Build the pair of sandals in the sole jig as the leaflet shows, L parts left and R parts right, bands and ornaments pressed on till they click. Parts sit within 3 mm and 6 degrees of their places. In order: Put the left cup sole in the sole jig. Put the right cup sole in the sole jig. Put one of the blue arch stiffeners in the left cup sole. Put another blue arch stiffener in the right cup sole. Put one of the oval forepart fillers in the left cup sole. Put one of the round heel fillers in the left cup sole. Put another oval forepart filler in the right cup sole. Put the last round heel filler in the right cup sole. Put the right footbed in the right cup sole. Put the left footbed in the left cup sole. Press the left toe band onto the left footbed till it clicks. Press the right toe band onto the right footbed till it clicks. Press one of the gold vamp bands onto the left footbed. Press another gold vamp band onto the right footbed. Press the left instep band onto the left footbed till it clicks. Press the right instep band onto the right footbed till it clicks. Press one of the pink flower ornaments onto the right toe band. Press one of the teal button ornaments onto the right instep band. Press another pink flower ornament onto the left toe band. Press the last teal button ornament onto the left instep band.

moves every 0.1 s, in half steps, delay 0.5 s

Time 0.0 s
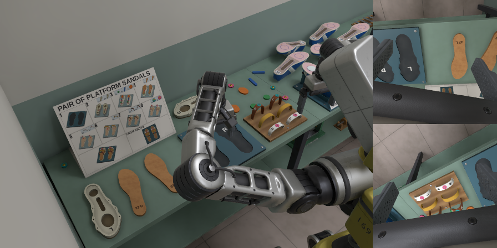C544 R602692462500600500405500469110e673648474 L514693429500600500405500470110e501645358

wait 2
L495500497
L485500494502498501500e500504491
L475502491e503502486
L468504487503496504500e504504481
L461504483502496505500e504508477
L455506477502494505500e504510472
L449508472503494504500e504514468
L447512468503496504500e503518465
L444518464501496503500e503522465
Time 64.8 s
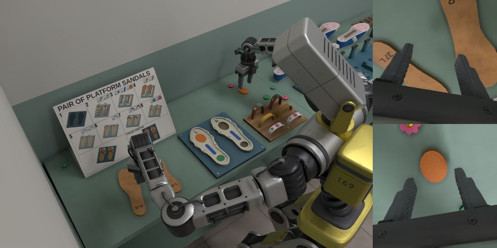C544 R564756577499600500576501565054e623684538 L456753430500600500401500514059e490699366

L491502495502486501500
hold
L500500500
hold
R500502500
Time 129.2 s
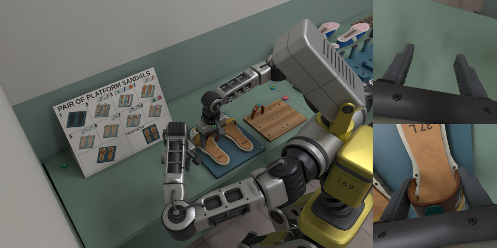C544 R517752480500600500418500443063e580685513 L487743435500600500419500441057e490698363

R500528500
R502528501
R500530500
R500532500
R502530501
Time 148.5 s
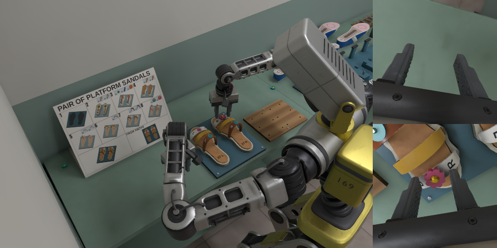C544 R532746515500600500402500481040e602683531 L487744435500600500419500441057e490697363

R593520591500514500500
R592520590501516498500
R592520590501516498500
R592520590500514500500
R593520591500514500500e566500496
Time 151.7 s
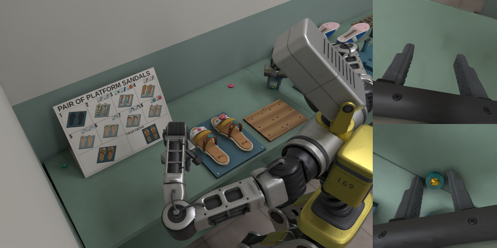C544 R600765582500600501402500518035e653690538 L487744435500600500419500441057e490697363

R496468495500498500500
R480462470500492500500
R462466442500484500500
R447468418500478500500e502482501
R439468404500476500500e491480504
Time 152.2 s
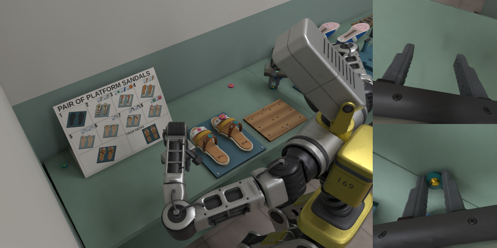C544 R600764582500600501402500518022e654689538 L487744435500600500419500441057e490697363

R435468399500474500500
R432468400498474499500
R434468401498474499500
R434468401500472500500
R434470401500472500500
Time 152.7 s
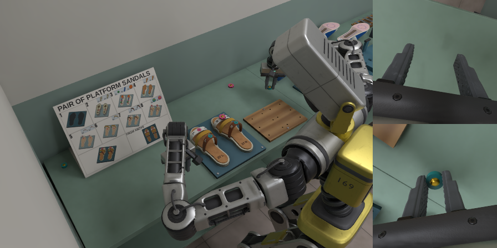C544 R589754566499600501400499503022e655685538 L487744435500600500419500441057e490698363

R435470399498474499500
R435468399497474501500
R434468401499474502500e424480496
R434468401499474502500
R436470402500474500500
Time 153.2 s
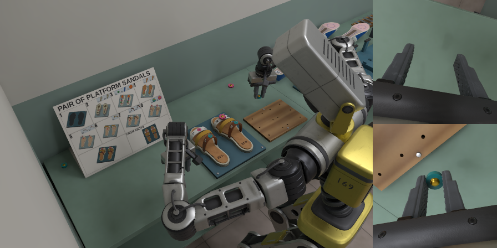C544 R571746539500600502403500478022e643683539 L487743435500600500419500441057e490698363

R439474408500476500500
R445482419500478500500
R461496439498484499500
R476508461498490499500
R489510482499494502500
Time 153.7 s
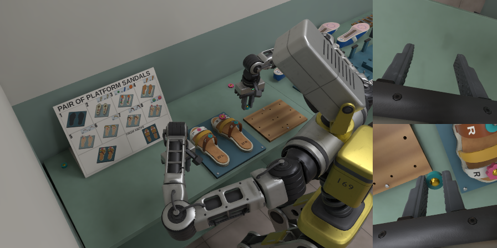C544 R553737512499600501411500455022e621678538 L487744435500600500419500441057e490698363

hold
hold
hold
R500512500500502500500
R500524500
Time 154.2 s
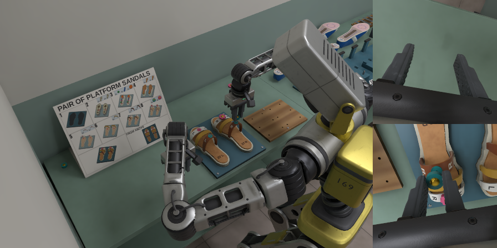C544 R544736498500600501418500443022e607678533 L487744435500600500419500441057e490698363

R499526502
R499522502
R500520500
R500520500
R500522500
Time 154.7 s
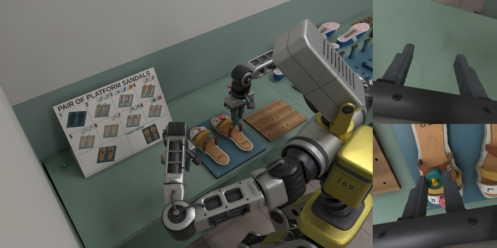C544 R544739498499600500417500444022e607679533 L487743435500600500419500441057e490698363

hold
R500514500
R500508500
hold
R500506500
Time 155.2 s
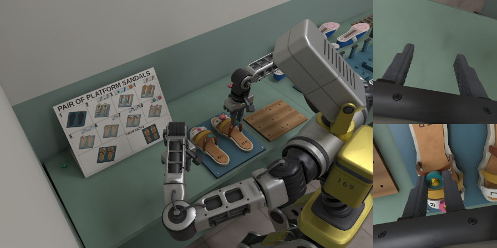C544 R544741498499600501417499444022e607681533 L487743435500600500419500441057e490698363

hold
hold
R500500500
hold
hold
hold
R500500500500500500515
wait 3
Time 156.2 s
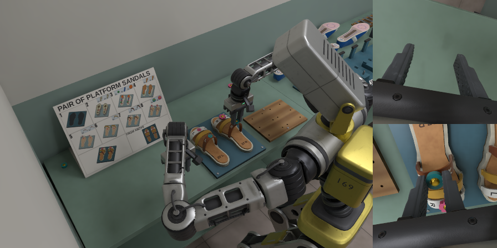C544 R544741498499600501417500444022e607681533 L487743435500600500419500441057e490698363

R500494500
R500478500
R501468514
R507476550
R509488583
R511496598
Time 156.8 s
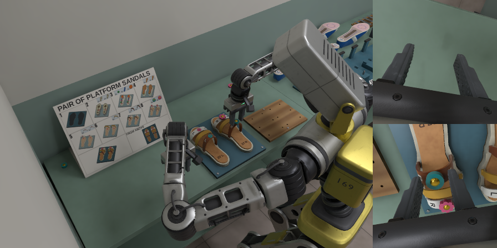C544 R544741498499600501417500444037e607681533 L487743435500600500419500441057e490698363

R511504591
R508516564
R505520537
hold
R501504503
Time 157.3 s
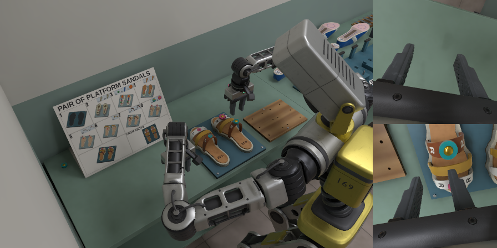C544 R546736513499600500417499444037e615679536 L487743435500600500419500441057e490698363

hold
hold
hold
hold
hold
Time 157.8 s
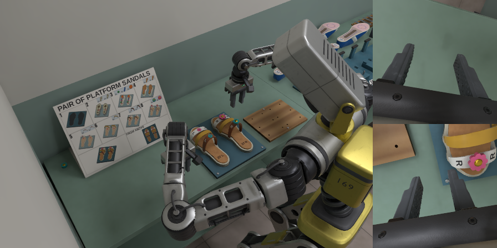C544 R547739523499600501417500444037e618681537 L487743435500600500419500441057e490698363

R498500499
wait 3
B503500502
B513500508
B526500516
B533501520
B528501516
hold
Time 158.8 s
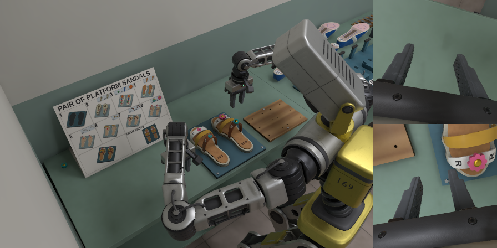C544 R547739523499600501417500444037e617681537 L487743435500600500419500441057e490698363

hold
hold
hold
hold
hold
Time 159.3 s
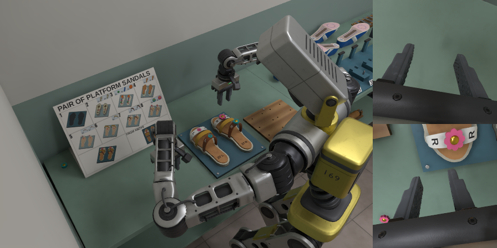C544 R531739528499600500420500439037e602681546 L476744437500600500423500437057e483698366

R501500503500500500504
R505504516500506500500
R510510535500512500500
R516516557500520500500
R520520578500526500500
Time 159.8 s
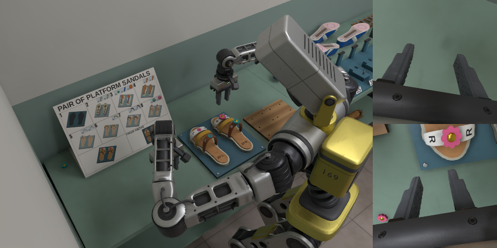C544 R532739527499600501420500440037e602681546 L477744437500600500422500437057e484698366

R525526594500530500500
R527528602500534500500
R528528605500536500500
R528528605500536500500
R529528608500536500500
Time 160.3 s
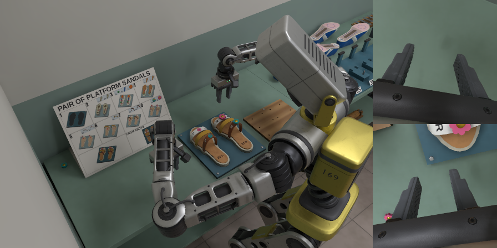C544 R535741537499600501414500449041e607682547 L477743437500600500422500437057e484698366

R528526605500534500500
R525526594500532500500
R520522582501528498500
R516516562501520498500
R510510540502512501500
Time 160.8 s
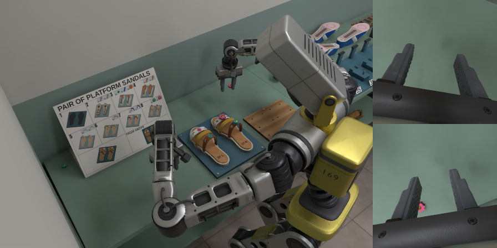C544 R542749565500600500402500479041e613687548 L477743437500600500422500437057e484698366

R504506521502506501500
R501502507
hold
hold
R500512500
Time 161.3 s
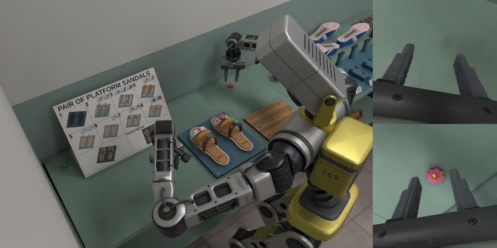C544 R549754586500600500400500504041e608690547 L477744437500600500422500437057e484698366

R498526499
R498538499
R500538500
R501534498
R500526500
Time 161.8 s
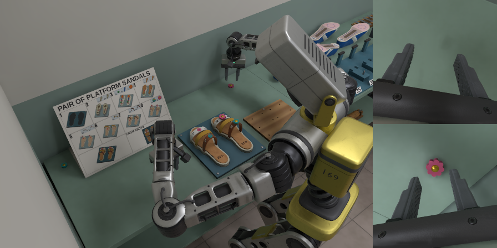C544 R549755588500600500400500505041e607690547 L477743437500600500422500437057e484698366

R500514500
hold
hold
hold
hold
